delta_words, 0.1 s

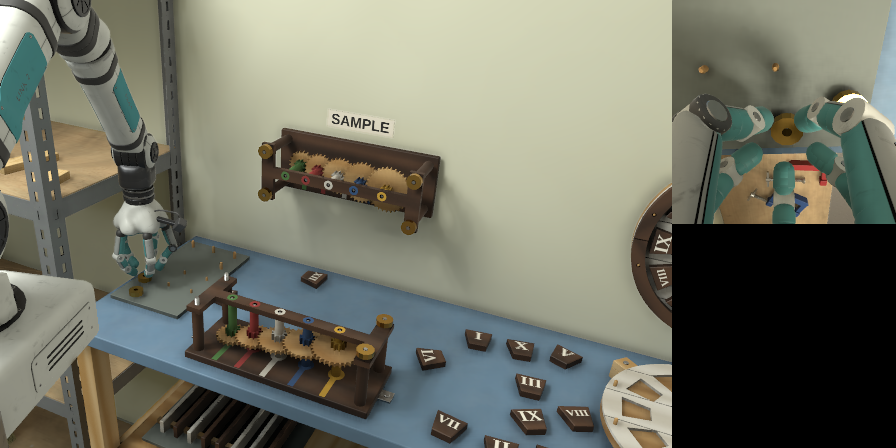R -363 640 1103, 0 100 0, -98 0 -20, 38, tips 0 -27 146, 25 -8 146, 16 22 147, -16 22 147, -25 -8 146. Base. Camera 688, 3 43 90, 100 -6 0

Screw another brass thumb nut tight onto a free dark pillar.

R left 1 down 9 near 2 open 1t500501500i500500500m500500500r500500500l500500500 B500500500
